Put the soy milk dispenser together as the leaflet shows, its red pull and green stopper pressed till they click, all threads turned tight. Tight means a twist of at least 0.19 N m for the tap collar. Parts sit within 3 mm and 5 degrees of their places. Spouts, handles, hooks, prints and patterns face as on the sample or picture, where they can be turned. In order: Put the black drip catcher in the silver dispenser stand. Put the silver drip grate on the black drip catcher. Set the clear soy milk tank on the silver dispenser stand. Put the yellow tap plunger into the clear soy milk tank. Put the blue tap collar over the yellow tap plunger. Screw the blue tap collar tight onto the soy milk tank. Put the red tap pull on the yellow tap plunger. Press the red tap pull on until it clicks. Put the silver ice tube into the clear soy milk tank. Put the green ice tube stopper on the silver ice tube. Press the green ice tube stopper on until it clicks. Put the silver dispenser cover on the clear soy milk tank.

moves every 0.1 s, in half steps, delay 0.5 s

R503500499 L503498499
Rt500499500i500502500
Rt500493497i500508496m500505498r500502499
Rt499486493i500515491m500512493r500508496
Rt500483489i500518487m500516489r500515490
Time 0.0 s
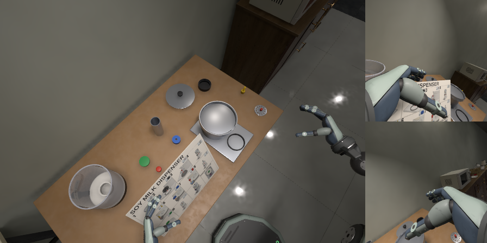C566 R595646315412532534529479594081t512490603i518589604m503590605r489590602e620590239 L482672248570531565566507425081t513510603i518411604m503411605r489410602e492629142

Rt498486489i500515489m500515489r500516489
Rt500492492i500511490m500511492
Rt501496495i500504495r500508494
Rm500502498
hold
B503498500
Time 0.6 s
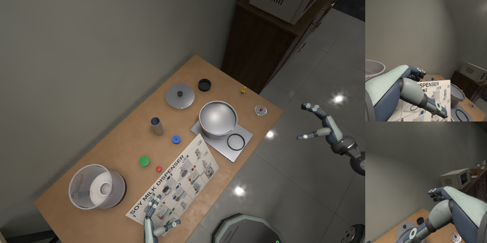C566 R595646315412532534529479594081t512475595i518604596m503603597r489601596e620590239 L482672248570531565566507425081t513510603i518411604m503411605r489410602e492629142

B511494500
B521488499
B531482498
R498504510 B540477498
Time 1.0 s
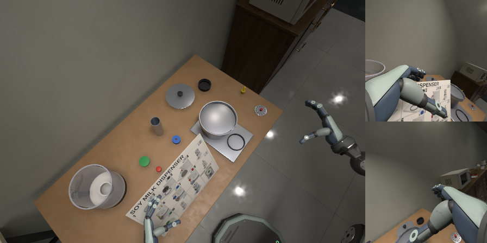C566 R595646315412532534529479594081t513469589i518610589m503611591r489611588e620590239 L482672248570531565566507425081t513510603i518411604m503411605r489410602e492629142

L501502507 B546473498
B550471498
B552470498
B552470498
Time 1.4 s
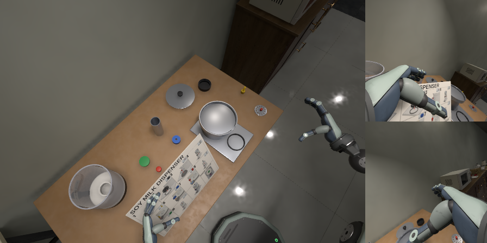C566 R593645321412532534529479593081t513469589i518610589m503610591r489611588e616590249 L480672253570530565566508425081t513510603i518411604m503411605r489410602e489630152

B549472498
B544474498
B538478498
B530483498
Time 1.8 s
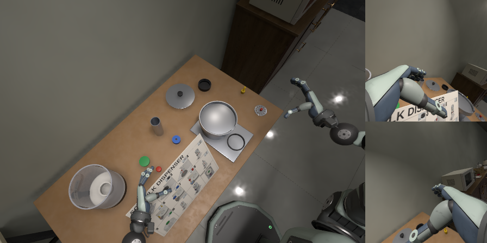C566 R585646345412532535529479593081t513469589i518610589m503610591r489611588e608590272 L473672278570531564566507425081t513510603i518411604m503411605r489410602e480630176

B520489499
B509494500
hold
hold
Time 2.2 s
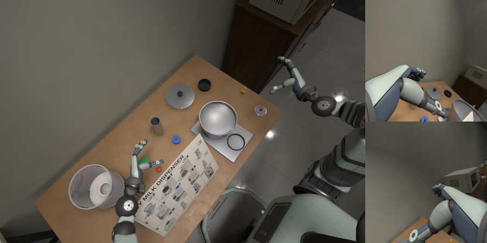C566 R578646368412532535530479593081t513469589i518610589m503610591r489611588e602590293 L465673302571531564565507424081t513510603i518411604m503411605r489410602e473629198

hold
hold
hold
hold
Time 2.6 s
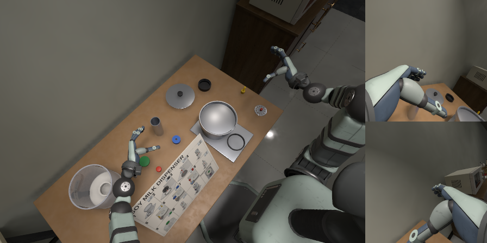C566 R576646376412532536530479593081t513469589i518610589m503610591r489611588e601590299 L463672310571531564565507424081t513510603i518411604m503411605r489410602e471629204

hold
hold
hold
R486532518497500497500t500500501i500500501m500499501r500498501 L465508508505510509500
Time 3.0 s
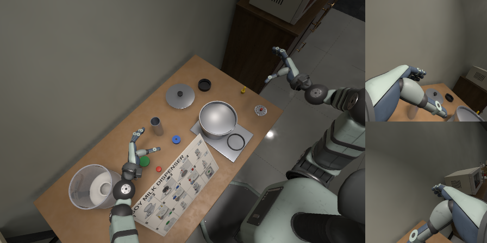C566 R576645375412532536530479593081t513469589i518610589m503610591r489611588e600590299 L463672309571531564565507424081t513510603i518411604m503411605r489410602e471629204

R469566540495500491500t500504504i500496504m500496504r500495504 L427514516509520514500
R461582551494500489500t500507506i500493506m500492506r500492506 L415506510510526519500
R461582549494500489500t500510508i500490508m500490508r500490508 L419484494508526523500e479594537
R467580545495500490500t500509507i500489508m500489508r500490507 L429464472509520527500
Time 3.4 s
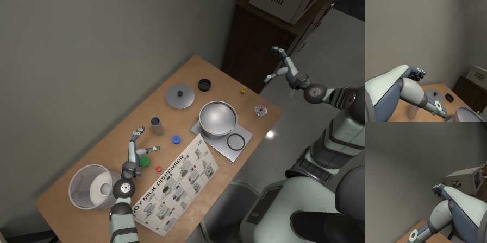C566 R577645375412532536530479593081t513469589i518610589m503610591r489611588e600590299 L463672310571531564565507424081t513510603i518411604m503411605r489410602e471629204

R471580542495500490500t500507504i500495503m500495503r500495504 L442454456508514529500
R467582545494500489500t500505502i500495503m500496502r500496502e432560553 L462452449507512533500
R464584548494500489500t500502501r500498501e428564542 L477458444504508534500
R461584549494500489500t500507502i500490504m500493502 L483458444502502533500
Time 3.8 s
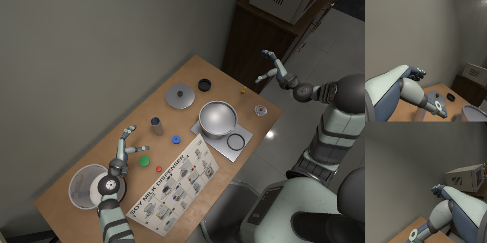C566 R570660384414539534528481594081t513473593i518605594m503605596r489605593e593597315 L449674311576536554551518416081t513510603i518411604m503411605r489410602e466647214

R464582548494500489500t500496499i500499501m500499501 L487458445501498535500
R471572542495500490500t500499499 L499464452500494532500e509438471
R475564537497500492500t500506502i500498501m500499500 L510472457501492526500
R475562537497500492500t500501500i500501499m500501499 L520476460501492524500
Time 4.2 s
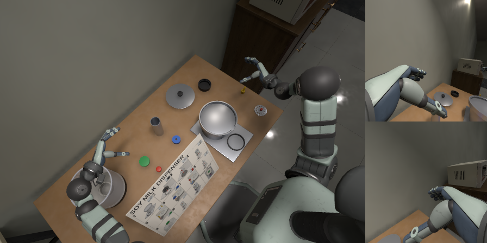C566 R562679394417547531526483595081t513482599i518597600m503597601r489597598e580610327 L437665302572550548535533412081t513510603i518411604m503411605r489410602e465652215

R471570542495500490500 L523484457501488526500
R467578547494500489500t500497499m500502500 L526488454502484529500
R465582551494500489500 L528492457503484531500
R465582551496500488500e485578526 L530496462505484532500
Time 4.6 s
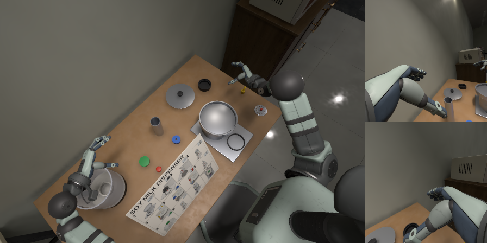C566 R553696404421555528524485596081t513483599i518594601m503595602r489596599e572621333 L434658292557566550529541413081t513510603i518411604m503411605r489410602e468637207

R465584551496500488500e490586526 L530500467505484532500
R465582546494500487500e494588521 L528502468507484531500e553450497
R470570533495500490500 L529502469510486530500
R476554518498500493500 L529500469511486528500
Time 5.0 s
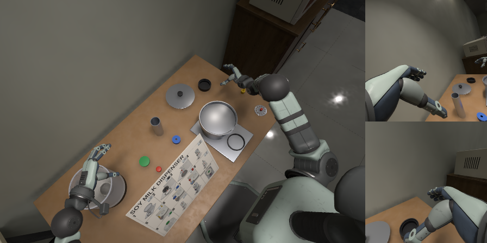C566 R546713414425561525522488597081t513484600i518595601m503596602r489596599e570634339 L438655283537575555527548417081t513510603i518411604m503411605r489410602e480615200

R484534507500500496500 L526500472512486524500
R491518501 L520500478512490520500
R496506499 L512500485508494514500
L508500490505496509500
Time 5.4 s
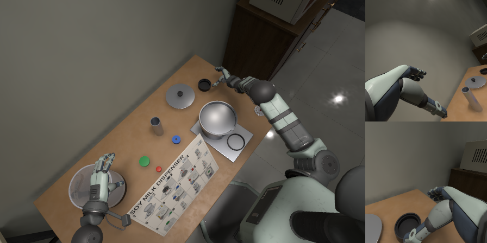C566 R537732424430569522520490597081t513484600i518595601m503596602r489596599e568652343 L443655276511577563524559423081t513510603i518411604m503411605r489410602e492603197

L506500496
hold
L503500499500500500500
hold
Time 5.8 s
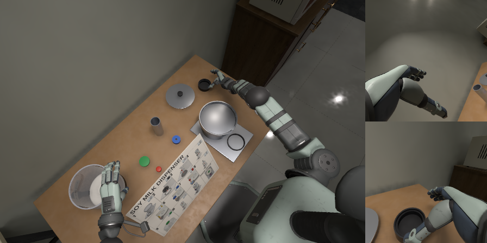C566 R534739426432570521520490598081t513484600i518595601m503596602r489596599e568658344 L447655271492572569520569430081t513510603i518411604m503411605r489410602e497600193

hold
hold
L501498498
hold
hold
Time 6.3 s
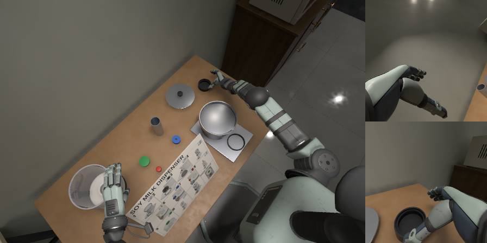C566 R534739426432570521520490598081t513484600i518595601m503596602r489596599e568658344 L447655270490571570519570432081t513510603i518411604m503411605r489410602e498600193

hold
R490514498
R477530499
R474540501
R478540500
R485540500
R491534501
R496520500
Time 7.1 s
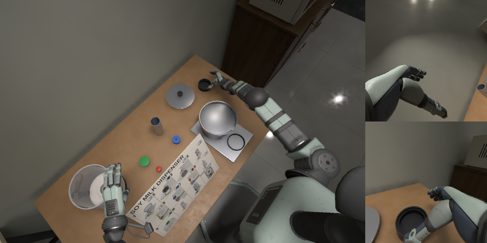C566 R531743426432570521520490598081t513484600i518595601m503596602r489596599e568661344 L447655270490571570519570432081t513510603i518411604m503411605r489410602e498600193

hold
hold
R501498496
hold
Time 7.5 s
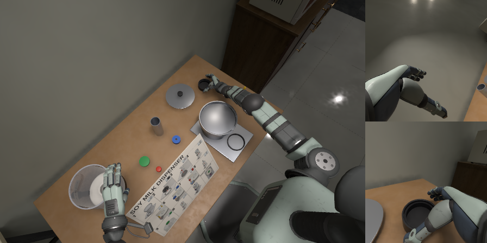C566 R527753426432570521520491598081t513484600i518595601m503596602r489596599e569671344 L447655270490571570519570432081t513510603i518411604m503411605r489410602e498600193

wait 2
Rt500503502i500498501m500496502r500497502
Rt500504503i500497503m500494503r500495503
Rr500495503
Rt500506502i500495502m500495501r500494502
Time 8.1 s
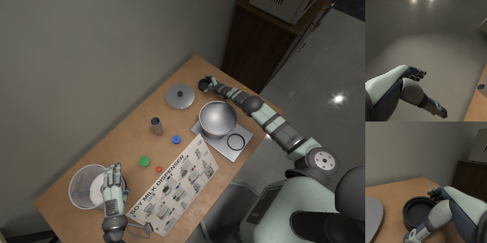C566 R527753426432570521520490598081t513484600i518595601m503596602r489596599e569673344 L447655270490571570519570432081t513510603i518411604m503411605r489410602e498600193

Rt500507502i500494502m500495500r500494501
Rt500505502i500495502m500496500r500495500
Rt500502501i500498501m500494500r500495500
Rt500496499m500494501r500495500
Rt500502501i500501500m500498501r500498500
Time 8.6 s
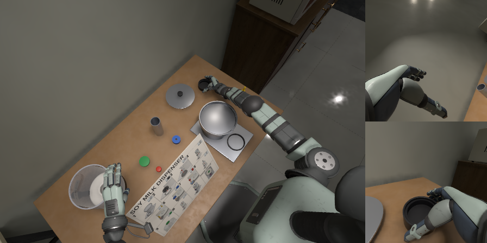C566 R527753426432570521520490598081t513488603i518591603m503590605r490591602e569673344 L447655270490571570519570432081t513510603i518411604m503411605r489410602e498600193

Rt500511503i500498501m500498501
Rt500519503i500493501m500497500
Rt500517503i500492502m500495500
R504482495t499517503i499489503m500489500r500497500
R508454490500498500500i499487503m500487500r500495501
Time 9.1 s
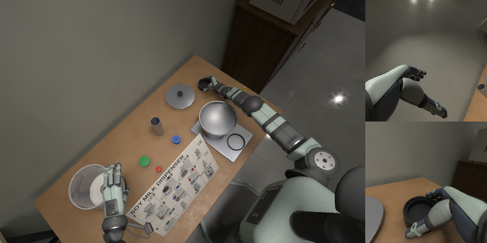C566 R527753426432570521520490598081t513489603i518587605m503585605r490583602e569673344 L447655270490571570519570432081t513510603i518411604m503411605r489410602e498600193

R525438473496496500500i499488503
R552446449489496502500t499516502i499496501r501495501e491414494
R570460431487494501500t499517502i499500500m502487500
R574470421487492499500
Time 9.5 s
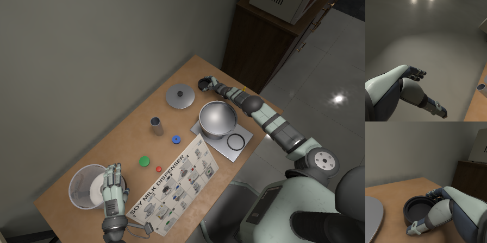C566 R527752426432570521520490598079t513495605i518587605m503587605r489584602e568671344 L447655271490571570519570432081t513510603i518411604m503411605r489410602e498600193

R574478420488486497500
R573482419491480494500
R571484418496474494500e507492503
R571484418498470495500t497515502m502486500r501495501
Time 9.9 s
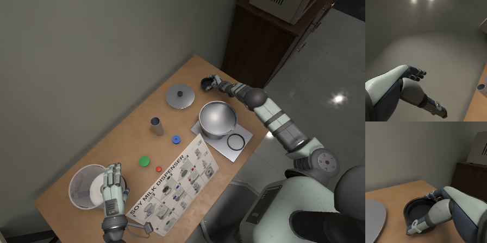C566 R535741419431571516517495598075t513496605i518579607m502587605r489583602e567653343 L447655270490571570519570432081t513510603i518411604m503411605r489410602e498600193

R571486416500466496500
R571488416503464497500e573502539
R570490414503462497500e609486545
R567490412504460500500e618480538
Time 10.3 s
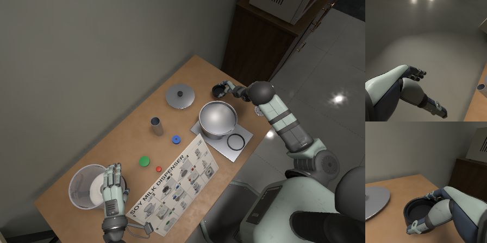C566 R551736401433574503507501600074t514496605i518579607m502587605r489583602e568645342 L447655270490571570519570432081t513510603i518411604m503411605r489410602e498600193

R560492407504460501500e621484526
R552496405502460505500i499502499e618490516
R542498403502460507500e609496506
R534502402501460509500e599500500
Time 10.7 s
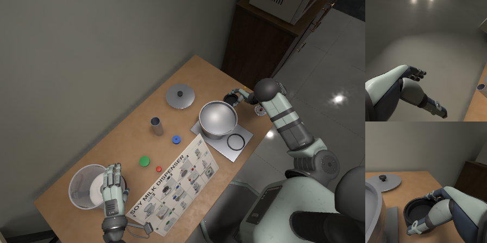C566 R566734384437577489483500599075t512495605i518579607m503586605r489583602e583645349 L447655270490571570519570432081t513510603i518411604m503411605r489410602e497600193

R516510403498460510500e583504496
R492518406498462510500e571510494
R469524415498462510500e563514493
R452526425499460508500e540520496
